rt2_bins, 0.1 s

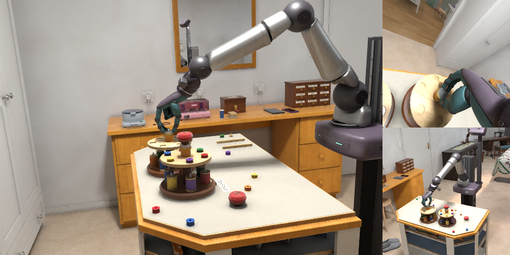R 705 -75 162, 3 0 -100, 87 -50 2, 21, tips 14 29 124, 23 66 125, 6 64 124, -10 41 57, -22 41 51. Base. Camera 853 1077 432, -19 -96 -23, -98 20 -5

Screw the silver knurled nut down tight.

0 128 128 128 128 128 90 239 128 128 128 128 128 128 128 128 128 128 128 128 128 128 128 128 128 128
